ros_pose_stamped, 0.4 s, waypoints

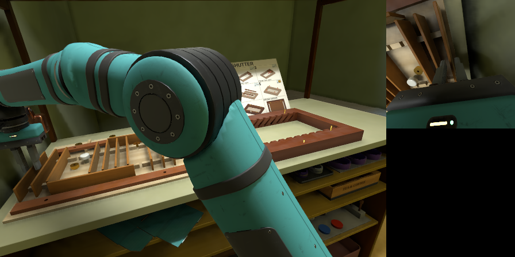R 510 738 54, 0 0 -100, -26 97 0, 20. Base. Camera -26 265 346, 93 -2 -37, -4 -100 -7
pose: {position: {x: 0.5100, y: 0.7377, z: 0.0538}, orientation: {x: 0.131, y: -0.991, z: -0.001, w: 0.000}}
gripper: {position: 0.0204}
base: {forward: 0.0000, left: 0.0000, turn_left: 0.000}

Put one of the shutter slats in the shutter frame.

pose: {position: {x: 0.5092, y: 0.7372, z: 0.0528}, orientation: {x: 0.131, y: -0.991, z: -0.001, w: 0.000}}
gripper: {position: 0.0042}
